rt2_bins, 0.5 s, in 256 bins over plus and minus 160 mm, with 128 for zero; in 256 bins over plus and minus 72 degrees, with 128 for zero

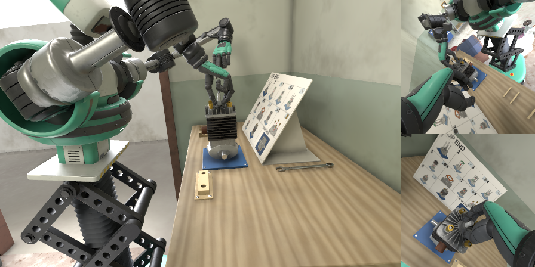R 418 95 212, -1 1 -100, 99 15 -1, 14, tips 15 32 124, 24 63 125, 6 60 125, -10 42 56, -22 41 51. L 442 344 283, 0 0 -100, 34 94 0, 20, tips 15 -30 124, 24 -65 126, 7 -64 125, -10 -40 66, -21 -39 59. Base. Camera 374 -680 347, -4 95 -30, 100 1 -9

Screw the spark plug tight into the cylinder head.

0 128 129 127 128 128 21 253 128 129 128 128 129 128 128 128 128 128 129 128 128 128 129 128 128 128 128 128 128 202 128 128 128 128 128 128 128 128 128 128 128 128 128 128 128 128 128 128
